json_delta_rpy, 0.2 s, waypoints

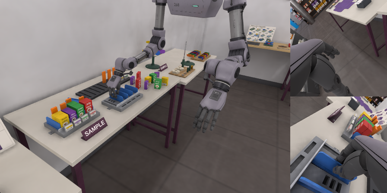R 412 -255 58, -7 0 -100, 99 15 -7, 0, tips 15 40 124, 21 53 126, 5 53 125, -12 43 56, -28 41 51. L 487 386 220, 0 0 -100, -100 0 0, 96, tips 15 12 123, 26 -105 124, 5 -106 125, -16 -106 122, -40 -102 103. Base. Camera 1128 608 660, -67 -57 -47, -66 75 4

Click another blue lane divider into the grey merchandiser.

{"right": {"position": {"x": -4.6, "y": -1.1, "z": -3.3}, "rotation": {"roll": 0.8, "pitch": -5.3, "yaw": -0.3}, "thumb": {"thumb_x": 5.4, "thumb_y": 28.6, "thumb_z": -13.9}, "index": {"index_x": -1.0, "index_y": -17.2, "index_z": -7.4}, "middle": {"middle_x": 0.0, "middle_y": -11.4, "middle_z": -6.6}, "ring": {"ring_x": 0.1, "ring_y": 0.1, "ring_z": 0.0}, "little": {"little_x": 0.2, "little_y": 0.1, "little_z": 0.0}}, "left": {"position": {"x": -0.3, "y": 0.1, "z": -0.1}}}
